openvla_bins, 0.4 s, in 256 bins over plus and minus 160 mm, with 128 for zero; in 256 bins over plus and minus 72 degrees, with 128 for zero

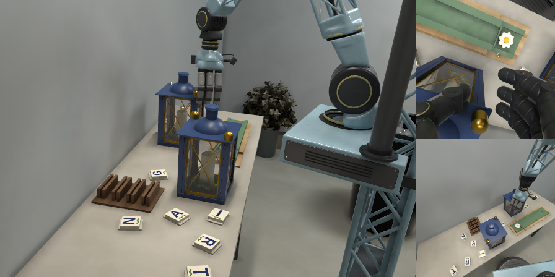R -5 -153 1514, -6 94 33, 13 34 -93, 38, tips 0 -34 177, 30 27 178, 0 28 178, -30 28 178. Camera 651, 7 -92 -38

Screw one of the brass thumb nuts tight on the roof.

129 126 127 128 128 128 57 128 131 127 128 128 128 128 128 128 128 128 128
